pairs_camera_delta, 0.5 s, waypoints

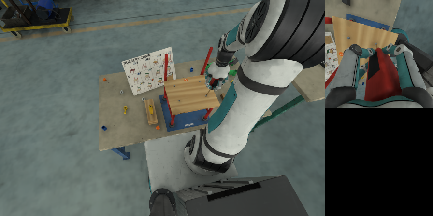R 286 -137 784, 5 50 86, -47 78 -43, 38, tips 0 -27 145, 28 -11 147, 15 22 143, -6 26 144, -24 -2 144. Base. Head -12 62. Camera 1032, 0 -47 -88

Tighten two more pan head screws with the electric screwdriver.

position x=-16 y=-13 z=-28 rotation rx=+0.1 ry=+0.3 rz=+0.2 grip=-14 thumb thumb_x=+0 thumb_y=+25 thumb_z=-14 index index_x=-35 index_y=+13 index_z=-23 middle middle_x=-16 middle_y=-22 middle_z=-15 ring ring_x=+8 ring_y=-29 ring_z=-17 little little_x=+30 little_y=+4 little_z=-19 | base forward=+0 left=+0 turn_left=+0.0 | head pan=+0.1 tilt=+0.0
